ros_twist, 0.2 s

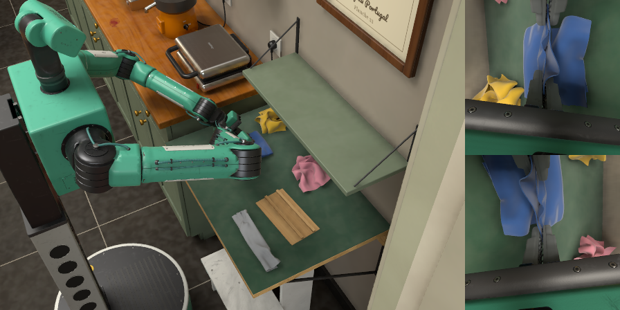R 649 -6 52, 64 14 -76, 76 0 65, 3. L 662 75 49, 60 -38 -71, -70 19 -69, 3. Base. Camera 25 -1251 1504, 28 63 -72, 89 -45 -5

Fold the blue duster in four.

right_twist: {linear: {x: -0.004, y: -0.003, z: -0.008}, angular: {x: 0.04, y: 0.00, z: 0.00}}
right_gripper: {position: 0.003}
left_twist: {linear: {x: -0.004, y: 0.001, z: -0.008}, angular: {x: 0.00, y: 0.00, z: 0.00}}
left_gripper: {position: 0.000}
cmd_vel: {linear: {x: 0.000, y: 0.000}, angular: {z: 0.00}}
